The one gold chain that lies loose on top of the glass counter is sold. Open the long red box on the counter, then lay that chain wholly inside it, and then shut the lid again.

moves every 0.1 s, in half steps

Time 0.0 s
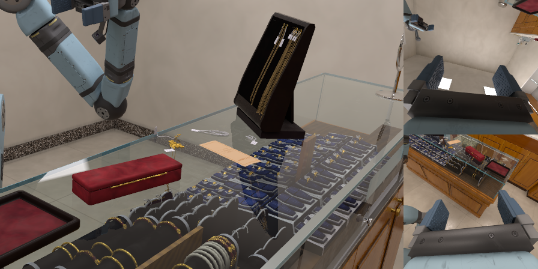C520 R302538479595532496507468405094e202603502 L426535532443522421582511444094e438612615

hold
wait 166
L508508487505500495500
L518518470508500487495
L529528452513500480500
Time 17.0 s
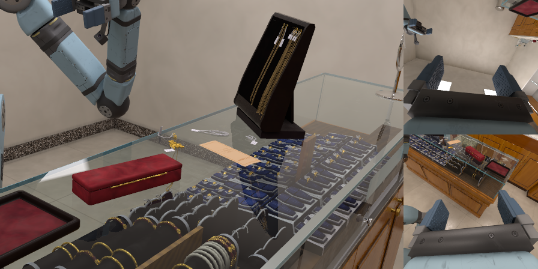C520 R302538479595532496507468405094e202603502 L428537529444527422583509444094e440610615

L539534439518500472492
L544538434521500469500
L544540432521500469497
L544540432519500468500
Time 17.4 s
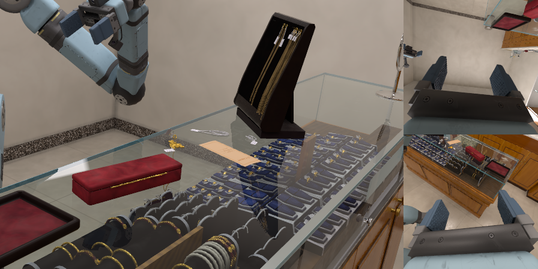C520 R302538479595532496507468405094e202603502 L437545514452550428583498444083e453596614

L544538432519500468497
L546538432521500469500
L546536432519500468496e546420472
L546536432519500468500e540424463
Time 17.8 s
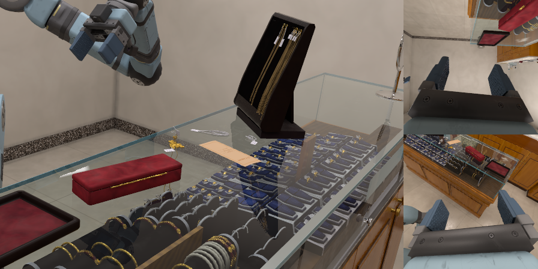C520 R302538479595532496507468405094e202603502 L447554499466570437581487442076e464579610

L546538432519498468496e531434456
L546538434519498468500e517456440
L546538436521500469495e504480426
L546540436520500471500e495496421
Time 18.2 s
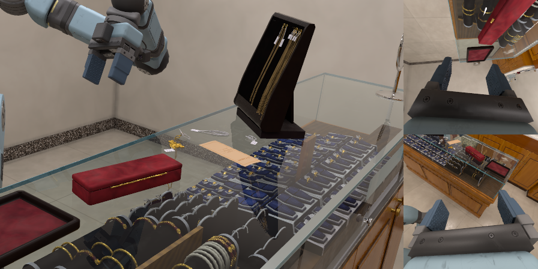C520 R302538479595532496507468405094e202603502 L457562484485585449576477439067e468569597

L543542437519500468500e491500422
L540544443519500468500e488502428
L538548449519500468496e485506435
L534560458519500468500
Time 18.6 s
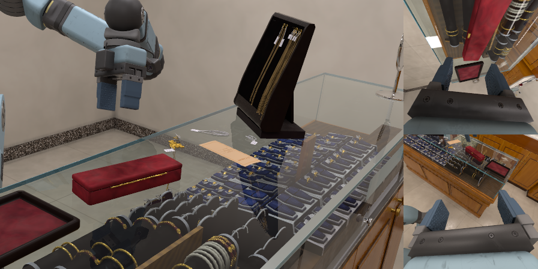C520 R302538479595532496507468405094e202603502 L467572472506592462570469435063e466569581

L529568468518500470500
L521558479514500476500
L512540488508500483500
L505520495505500491500
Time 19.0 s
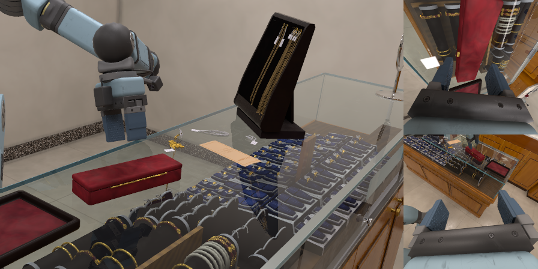C520 R302538479595532496507468405094e202603502 L472585467523593473564464431063e464571575

hold
hold
hold
hold
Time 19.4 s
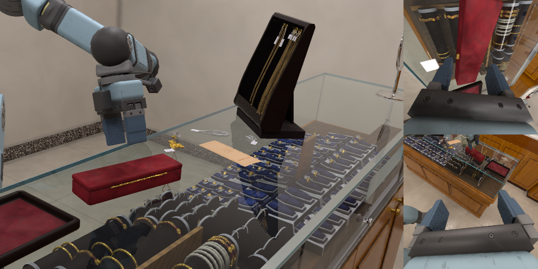C520 R302538479595532496507468405094e202603502 L472585467524593474563464431063e464571575

hold
hold
hold
hold
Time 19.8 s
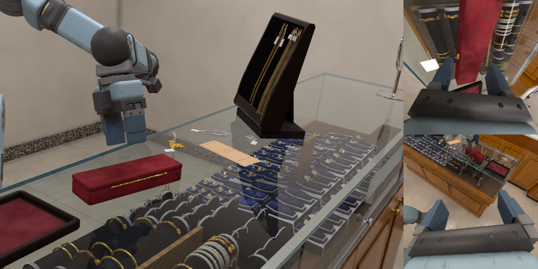C520 R302538479595532496507468405094e202603502 L472585467524593474563464431063e464571575

hold
hold
hold
hold
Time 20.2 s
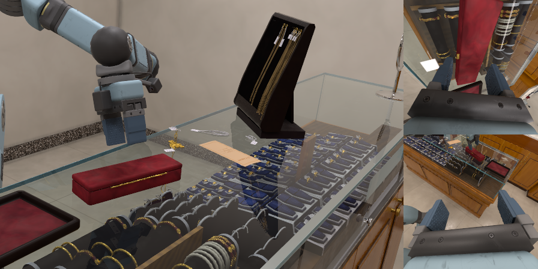C520 R302538479595532496507468405094e202603502 L472585467524593474563464431063e464571575

hold
hold
hold
hold
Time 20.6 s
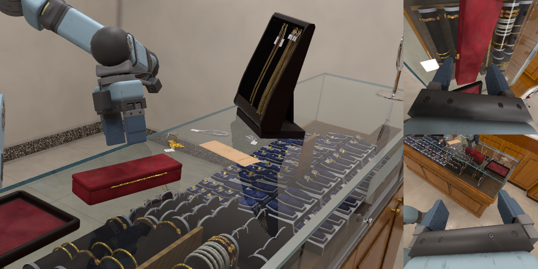C520 R302538479595532496507468405094e202603502 L472585467524593474563464431063e464571575

hold
hold
hold
hold
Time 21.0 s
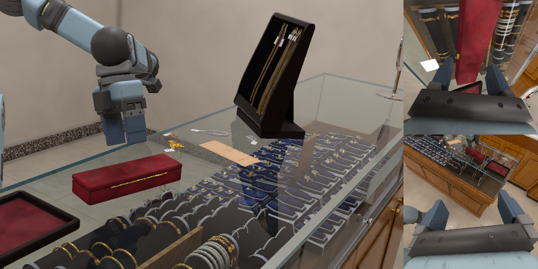C520 R302538479595532496507468405094e202603502 L472585467524593474563464431063e464571575

hold
hold
hold
hold
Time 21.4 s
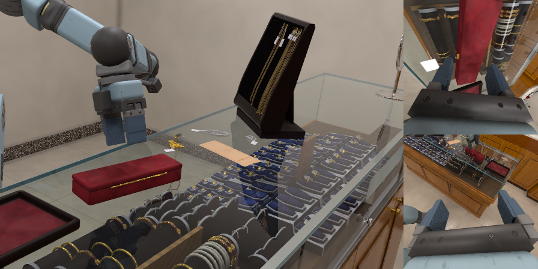C520 R302538479595532496507468405094e202603502 L472585467524593474563464431063e464571575

hold
hold
hold
hold
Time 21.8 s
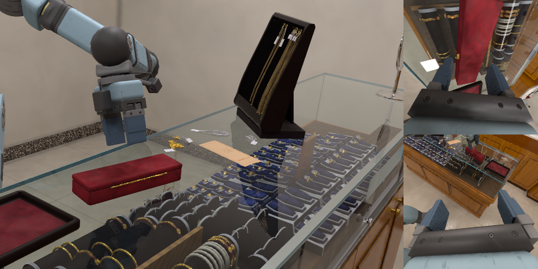C520 R302538479595532496507468405094e202603502 L472585467524593474563464431063e464571575

hold
hold
hold
hold
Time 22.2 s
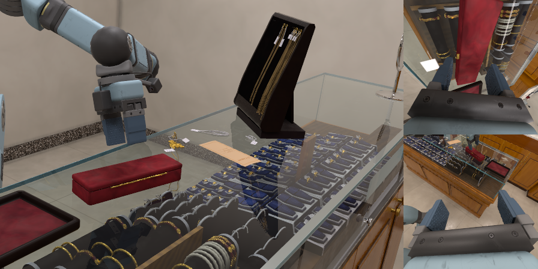C520 R302538479595532496507468405094e202603502 L472585467524593474563464431063e464571575

hold
hold
hold
hold
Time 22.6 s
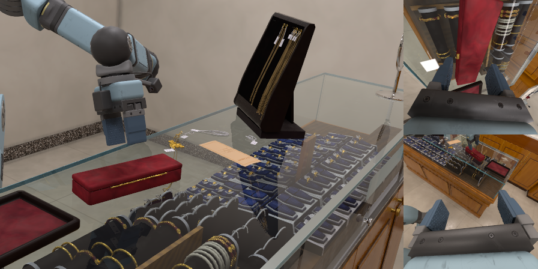C520 R302538479595532496507468405094e202603502 L472585467524593474563464431063e464571575

hold
hold
hold
hold
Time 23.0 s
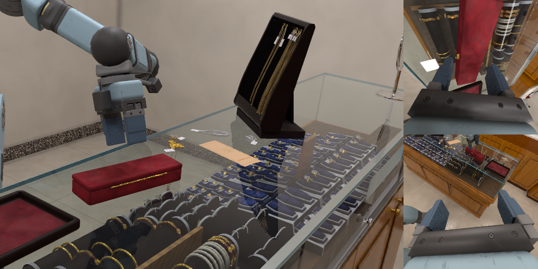C520 R302538479595532496507468405094e202603502 L472585467524593474563464431063e464571575

hold
hold
hold
hold
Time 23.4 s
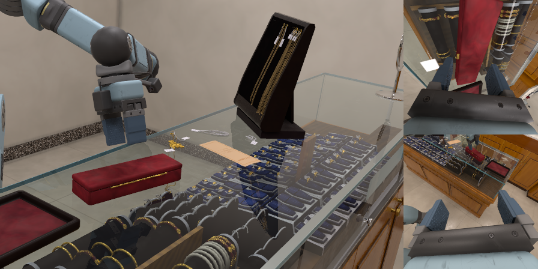C520 R302538479595532496507468405094e202603502 L472585467524593474563464431063e464571575

hold
hold
hold
hold
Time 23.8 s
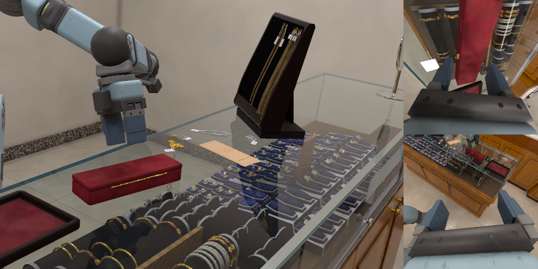C520 R302538479595532496507468405094e202603502 L472585467524593474563464431063e464571575

hold
hold
hold
hold
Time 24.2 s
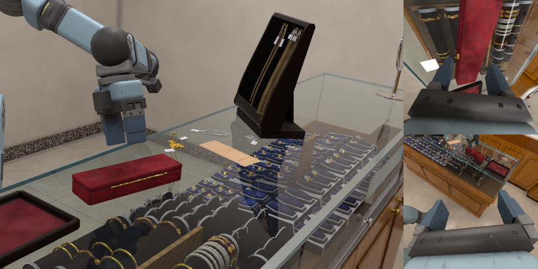C520 R302538479595532496507468405094e202603502 L472585467524593474563464431063e464571575

hold
hold
hold
hold
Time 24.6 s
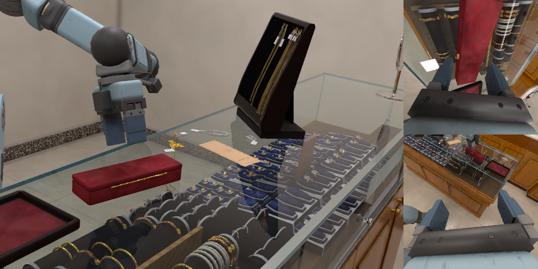C520 R302538479595532496507468405094e202603502 L472585467524593474563464431063e464571575

hold
hold
hold
hold
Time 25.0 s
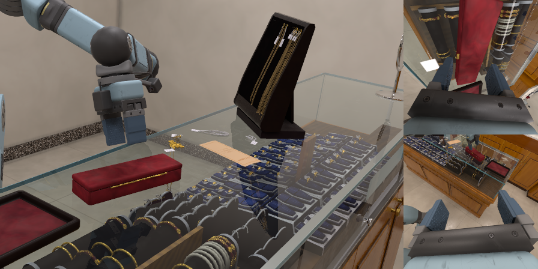C520 R302538479595532496507468405094e202603502 L472585467524593474563464431063e464571575

hold
hold
hold
hold
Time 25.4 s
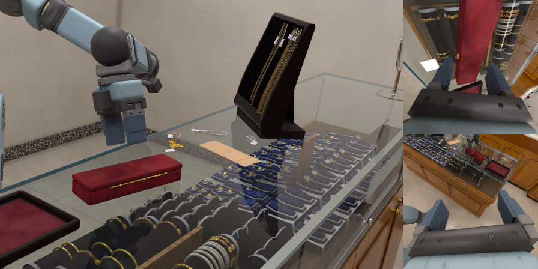C520 R302538479595532496507468405094e202603502 L472585467524593474563464431063e464571575

hold
hold
hold
hold
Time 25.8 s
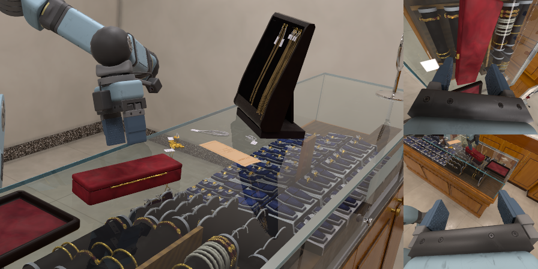C520 R302538479595532496507468405094e202603502 L472585467524593474563464431063e464571575

hold
hold
hold
hold
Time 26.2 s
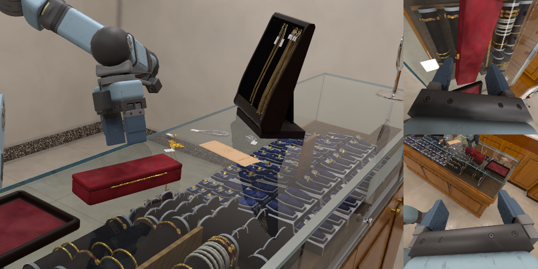C520 R302538479595532496507468405094e202603502 L472585467524593474563464431063e464571575

hold
hold
hold
hold
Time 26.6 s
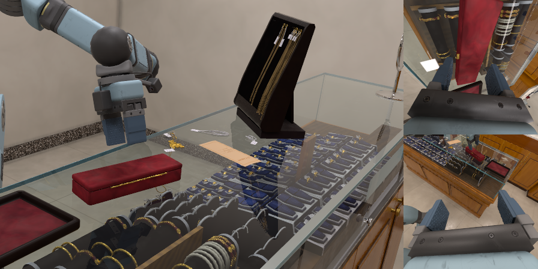C520 R302538479595532496507468405094e202603502 L472585467524593474563464431063e464571575

hold
hold
hold
hold
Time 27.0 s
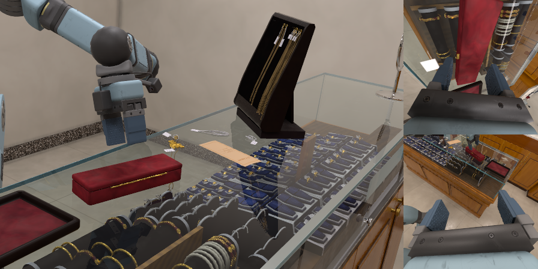C520 R302538479595532496507468405094e202603502 L472585467524593474563464431063e464571575

hold
hold
hold
hold
